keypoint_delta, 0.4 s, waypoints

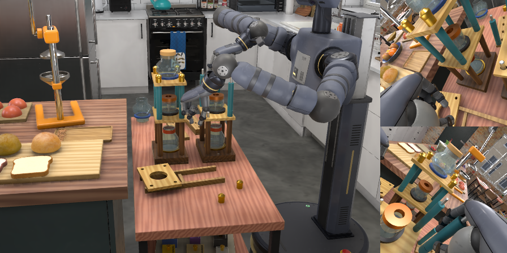R 108 422 1612, -26 97 -4, -95 -26 -18, 12, tips 15 32 124, 24 60 125, 6 59 125, -10 42 56, -22 42 51. L 19 497 1326, 0 100 0, 87 0 -50, 7, tips 15 -31 124, 16 -62 125, 7 -43 74, -10 -40 66, -22 -39 60. Base. Camera 699, 0 36 93, 100 0 0

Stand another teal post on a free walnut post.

R519498476488496498511503502t500511497i498496499m500493497r500500501l501500500 L500500500504500498496500502t500500500i500501500m499500500r500500500l500500500
